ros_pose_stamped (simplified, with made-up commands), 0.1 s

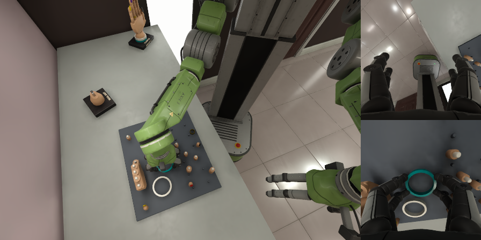R 536 -284 22, 0 0 -100, -41 91 0, 51, tips 19 -33 146, 18 34 146, -18 33 146, -18 -33 146. L 562 106 167, 0 0 -100, 0 -100 0, 126, tips 18 74 147, 18 -74 147, -18 -74 147, -18 74 147. Base. Camera 674 -182 638, -47 -13 -87, -24 97 -1
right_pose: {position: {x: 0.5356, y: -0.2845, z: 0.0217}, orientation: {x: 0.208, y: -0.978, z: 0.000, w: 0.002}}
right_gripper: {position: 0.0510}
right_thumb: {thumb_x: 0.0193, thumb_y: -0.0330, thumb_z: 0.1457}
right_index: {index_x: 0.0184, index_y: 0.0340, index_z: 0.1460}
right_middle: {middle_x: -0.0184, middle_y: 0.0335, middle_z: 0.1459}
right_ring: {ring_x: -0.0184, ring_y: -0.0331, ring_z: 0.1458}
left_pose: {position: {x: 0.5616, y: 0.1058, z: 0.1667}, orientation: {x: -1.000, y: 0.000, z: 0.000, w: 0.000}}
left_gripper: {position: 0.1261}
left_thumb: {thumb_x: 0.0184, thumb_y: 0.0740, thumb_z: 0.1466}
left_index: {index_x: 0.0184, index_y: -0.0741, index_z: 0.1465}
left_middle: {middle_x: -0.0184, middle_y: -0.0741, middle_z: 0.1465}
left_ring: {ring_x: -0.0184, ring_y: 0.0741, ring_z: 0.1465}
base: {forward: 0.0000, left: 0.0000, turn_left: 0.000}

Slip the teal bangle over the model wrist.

right_pose: {position: {x: 0.5352, y: -0.2849, z: 0.0258}, orientation: {x: 0.208, y: -0.978, z: 0.000, w: 0.002}}
right_gripper: {position: 0.0360}
right_thumb: {thumb_x: 0.0188, thumb_y: -0.0114, thumb_z: 0.1394}
right_index: {index_x: 0.0184, index_y: 0.0026, index_z: 0.1364}
right_middle: {middle_x: -0.0184, middle_y: 0.0021, middle_z: 0.1363}
right_ring: {ring_x: -0.0184, ring_y: -0.0025, ring_z: 0.1362}
left_pose: {position: {x: 0.5617, y: 0.1058, z: 0.1667}, orientation: {x: -1.000, y: 0.000, z: 0.000, w: 0.000}}
base: {forward: -0.0001, left: 0.0002, turn_left: 0.000}
